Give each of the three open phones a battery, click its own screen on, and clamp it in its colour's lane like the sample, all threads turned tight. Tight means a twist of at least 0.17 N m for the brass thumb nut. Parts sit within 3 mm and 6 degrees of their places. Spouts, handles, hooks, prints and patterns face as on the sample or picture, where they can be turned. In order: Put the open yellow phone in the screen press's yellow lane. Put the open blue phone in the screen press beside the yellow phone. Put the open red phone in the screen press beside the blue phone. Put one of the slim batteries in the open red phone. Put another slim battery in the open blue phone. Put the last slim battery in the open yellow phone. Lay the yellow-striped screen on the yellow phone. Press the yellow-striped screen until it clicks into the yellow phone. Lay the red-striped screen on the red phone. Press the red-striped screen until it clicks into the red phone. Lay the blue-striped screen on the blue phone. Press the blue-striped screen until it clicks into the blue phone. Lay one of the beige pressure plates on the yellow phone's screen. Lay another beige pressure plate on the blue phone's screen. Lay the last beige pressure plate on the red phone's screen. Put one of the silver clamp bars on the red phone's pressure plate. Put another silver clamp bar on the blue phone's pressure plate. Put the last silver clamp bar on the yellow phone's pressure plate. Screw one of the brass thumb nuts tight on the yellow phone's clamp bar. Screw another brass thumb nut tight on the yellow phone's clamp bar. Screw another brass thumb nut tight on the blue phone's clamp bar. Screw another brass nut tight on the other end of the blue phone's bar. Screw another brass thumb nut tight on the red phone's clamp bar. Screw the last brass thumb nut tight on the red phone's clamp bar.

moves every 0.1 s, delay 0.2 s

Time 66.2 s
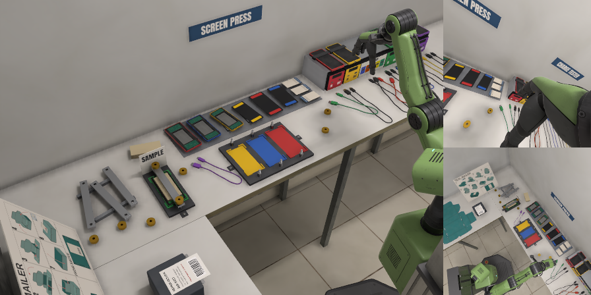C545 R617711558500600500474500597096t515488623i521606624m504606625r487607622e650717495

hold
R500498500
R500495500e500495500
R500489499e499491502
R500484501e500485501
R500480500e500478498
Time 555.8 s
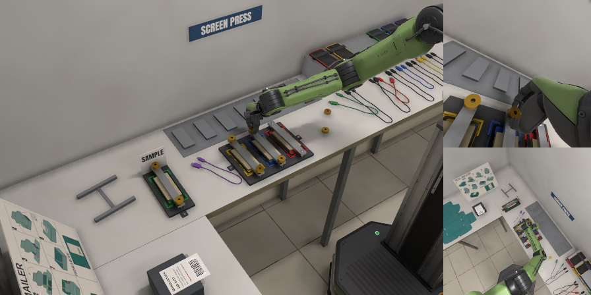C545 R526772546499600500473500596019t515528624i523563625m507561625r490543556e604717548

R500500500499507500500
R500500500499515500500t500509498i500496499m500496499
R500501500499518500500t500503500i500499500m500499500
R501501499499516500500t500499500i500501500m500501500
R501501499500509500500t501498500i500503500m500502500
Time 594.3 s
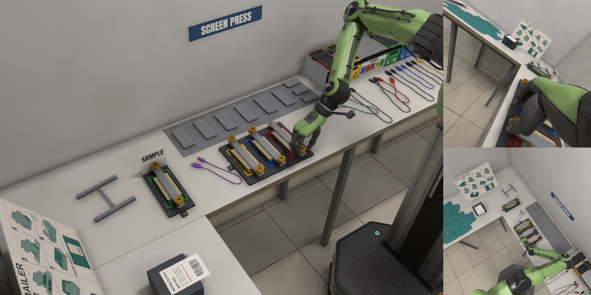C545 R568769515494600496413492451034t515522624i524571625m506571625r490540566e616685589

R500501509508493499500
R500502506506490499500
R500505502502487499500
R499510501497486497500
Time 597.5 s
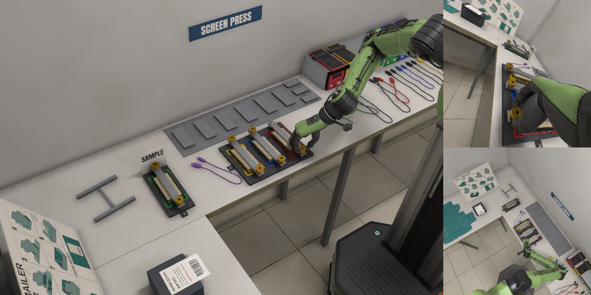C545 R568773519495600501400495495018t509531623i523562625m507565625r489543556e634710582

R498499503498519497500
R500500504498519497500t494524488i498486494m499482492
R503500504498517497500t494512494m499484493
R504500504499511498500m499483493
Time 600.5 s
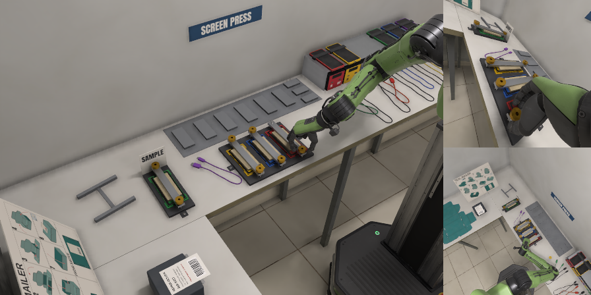C545 R566773519501600497407502536034t514522624i524571626m506572625r490540566e636724569

R484493494502490504500t499506500
R496489498503489504500t500502500
R518492506502486503500
R536497515500484500500
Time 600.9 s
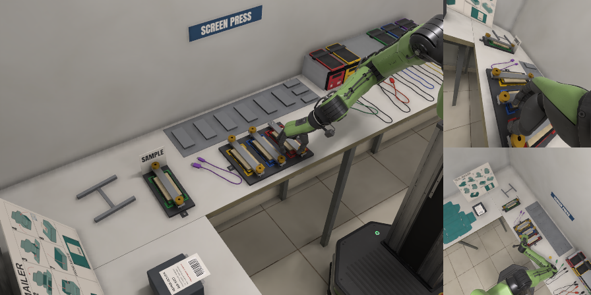C545 R557771515495600500402495521034t515522624i524571626m506572625r490540566e632725568

R531500514498483498500t500499500
R513501506496482498500
R502501501497483497500
R500500500499484496500
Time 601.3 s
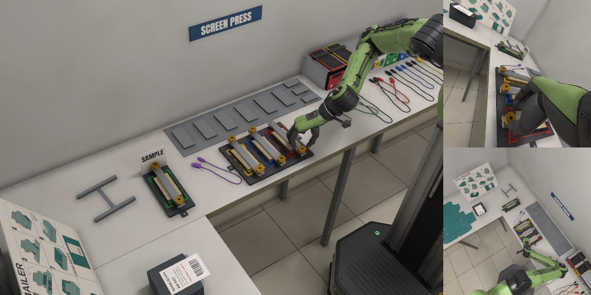C545 R568768520494600500400494498034t515523624i524571626m506572625r490540566e629704585

R500499499502484497500
R500499499504484498500
R500499500506484499500
R500500499506484500500
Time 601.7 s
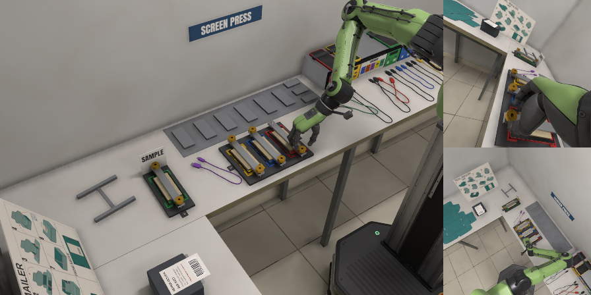C545 R568769520498600497403498476034t515522624i524571626m506572625r490540566e612682588

R500500498506484501500
R500500499506484501500
R500502500505484501500
R500504499504484500500
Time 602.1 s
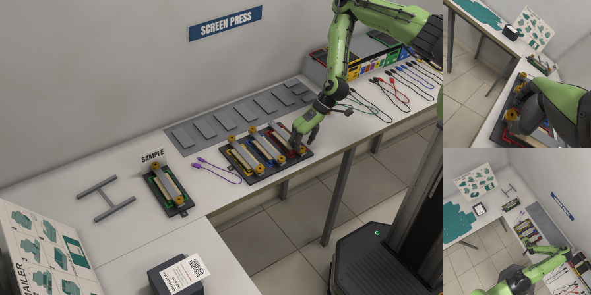C545 R568769519499600506413502450034t515522624i524571626m506572625r490540566e603674586

R500508499499484498500
R500512501495484496500
R500509502495490497500
R500503501498496499500
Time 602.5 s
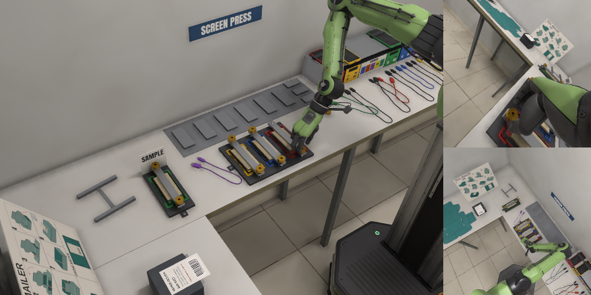C545 R568771519497599510428505430034t515522624i524571626m506572625r490540566e599670584

hold
hold
hold
hold
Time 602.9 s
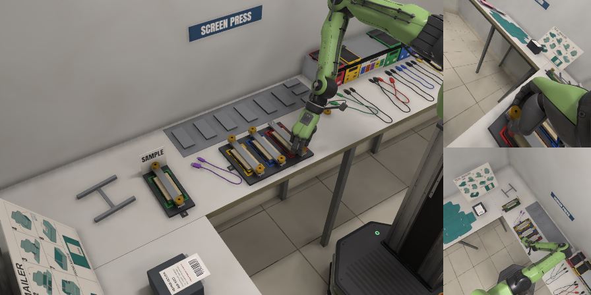C545 R568773520499600506436503423034t515522624i524571626m506572625r490540566e599670584

R500501500498500499500t500507500i500492500m500493500
R500501499497500499500t500512500i500488500m500488500
Rt500504500i500496500m500497500
R500500500499501500500t501509498i499496498m500496498r500500499
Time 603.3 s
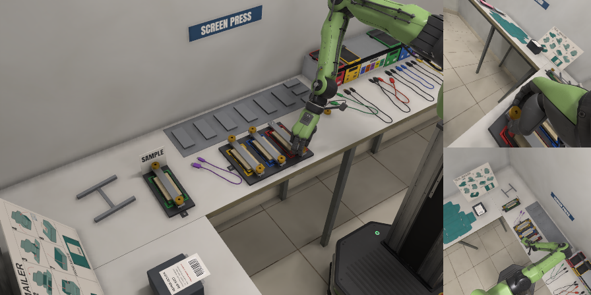C545 R568773520499600505436503424034t515522624i524571626m506571625r490540566e599670584

Rt502522492i498491496m499491495r500500497
R500500500499502500500t504533486i498484494m499484493
R500500500498511500500t504532486i498484494m499484493r500500497
R500499499496522500500t504533486i498482494m500483493r500500497
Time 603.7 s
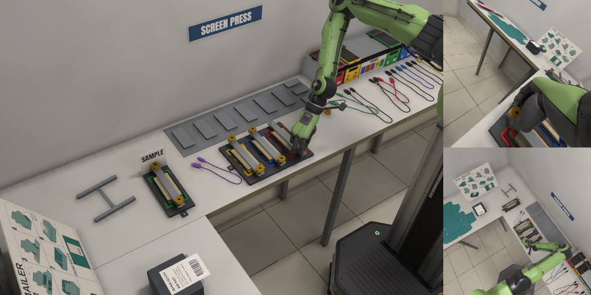C545 R568773519500600502435502424020t515530624i523564625m506565625r490540565e601671585

R500499499495527501500i497483494
R501499499495525502500t503533485r500500497
R501500499497516501500t504533485i497485494r500500497e524523504
hold
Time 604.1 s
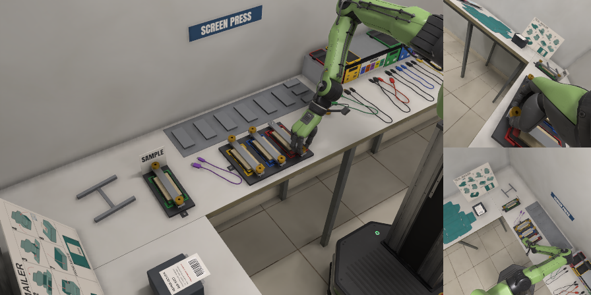C545 R568773519499600497417498444018t515531624i525562625m507565625r490540561e610679588

Rt506532486i497484494m498481491r500501497
hold
R500499499500501501500
R500499499500510502500t507533485r500501499
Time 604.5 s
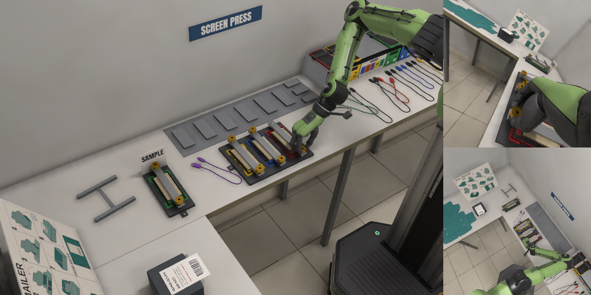C545 R568773519498600495410496457017t513531624i525562625m507565625r490541558e616685589

R499500499501519503500
R499500499503524502500
R499500498504525500500
R498500498503524498500
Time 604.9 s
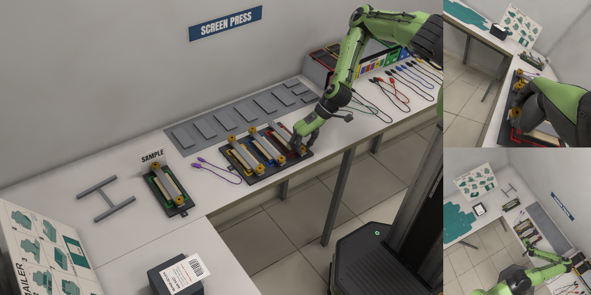C545 R568773519495600496405494470017t513531624i524562625m506565625r490542556e624694588

R497499499501523497500
R498499500499517497500t510532485r500501500
R499499500499511498500
R499499501499509499500t513533485i497487495
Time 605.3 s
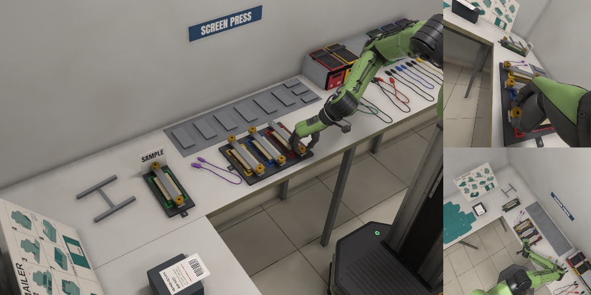C545 R568774519497600502400497501017t511532623i524561625m507566625r490542556e636715578

R499500501499509499500
R499500501499508499500
R499500501499509499500
R499500501498515498500t513534485m499480491
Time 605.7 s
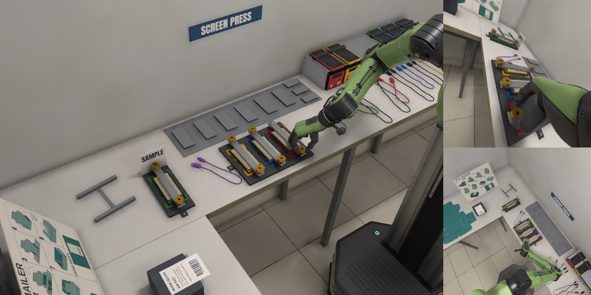C545 R568773518500600500402500519017t510531623i524560625m507566625r490543556e637720574

R499500502497520497500t511526490i498490497m499485494
R499500502498514498500t504509498i499497499m499494498
R500500502t500499500i500501500m499500500
R501500503t500498500i500503500m500502500
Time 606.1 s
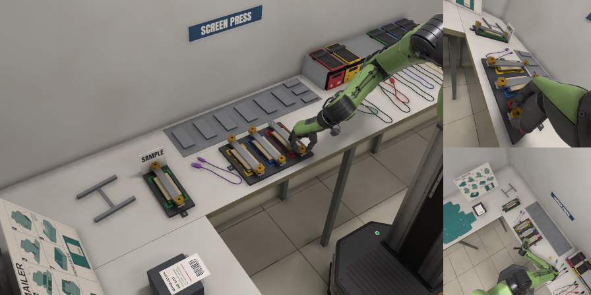C545 R568773518502600496408504540018t511530624i524560625m507566625r490543556e637725569

Rt501498500i500504500m501504500
R501500503t501497500i499504500m500505500
Rt503493500i499507500m500505500r500498504
R501500500t503494500i499508500m500504500r500499505
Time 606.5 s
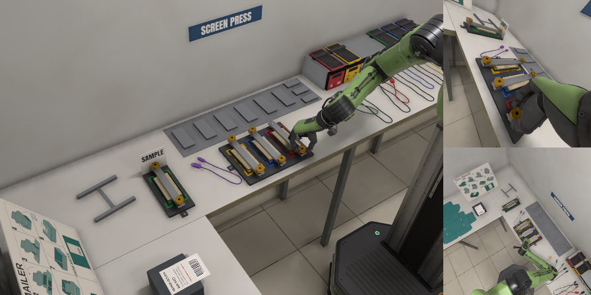C545 R568773519503600495410504544024t510527624i524564625m506568625r490543556e637725569

R500500500500500500500t503497500i500505500r500499505
R500500500t502500500m500501500r500499506
R500500499
R500500499500498500500r500499504
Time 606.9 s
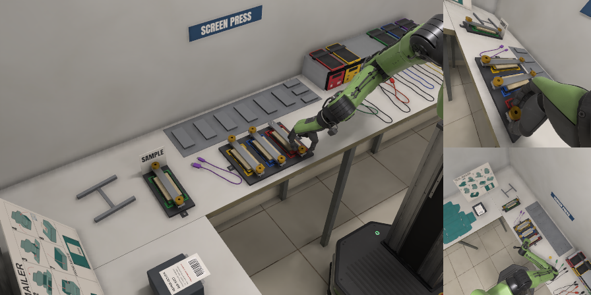C545 R568773520503600496410504544036t513521624i523572625m507573625r490542560e637725569

R500500499502485502500
R501500500505472504500
R501500500504467505500m500499500
R501500500502466506500m500498500
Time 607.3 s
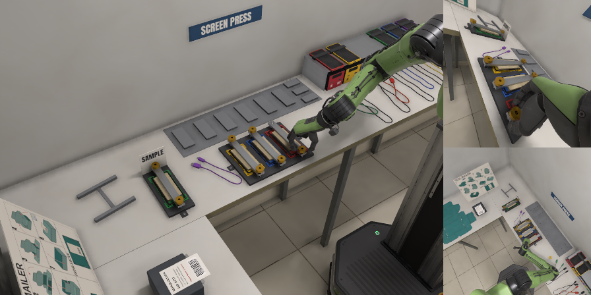C545 R568773519502600496409504540035t514522624i524572625m506573625r490541565e637723571

R501500501498466504500
R501500501495467500500
R500500499497468497500
R499500498501466496500
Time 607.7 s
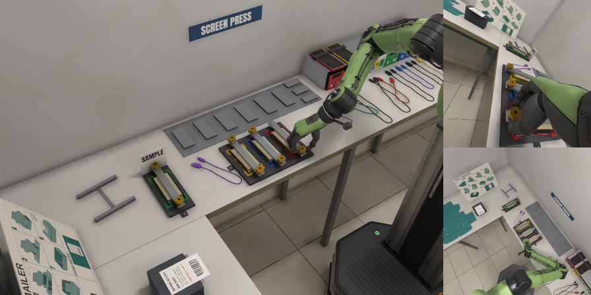C545 R568773520495600501401495491035t514522624i524572625m506572625r490540566e630703585

R499500498504466497500
R500499498505467499500t501502500i500498500m500498500
R500499498503477500500t500510500i500490500m500489500
Rt500511500i500489500m500488500
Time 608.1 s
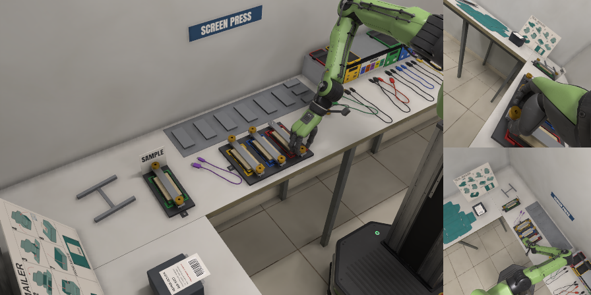C545 R568774520500600499421499438034t514522624i524572625m506571625r490540566e607677587

Rt500506500i500495500m500498500
Rt501509497i499499499m500498498r500500499
Rt502523491i498493496m499491494r500500497
Rt503526490i498490496m499487494
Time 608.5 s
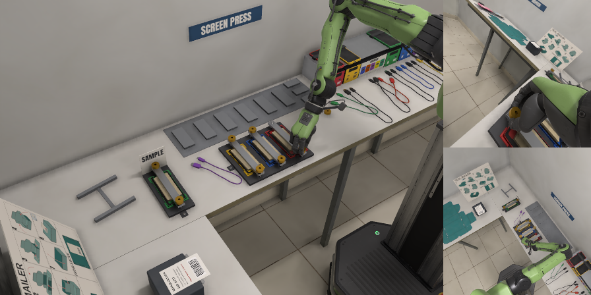C545 R568773519500600502436501424021t515528625i524563625m507564626r490540566e601671585

Rt502523492m499489495r500500497
Rt502525490i499489496m500487494r500500497
hold
Rt502522492i499491497m500489495r500500497
